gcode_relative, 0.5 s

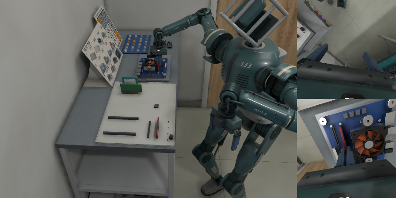R 169 -614 922, 1 0 -100, 82 -57 0, 5. L 413 263 1114, 0 0 -100, 0 100 0, 110. Base. Camera 1015 811 1916, -37 -70 -62, -87 50 -4

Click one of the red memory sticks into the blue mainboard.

T1 G91 G1 X0.4 Y0.0 Z-18.7 A0.0 B0.0 C0.0 S0.0
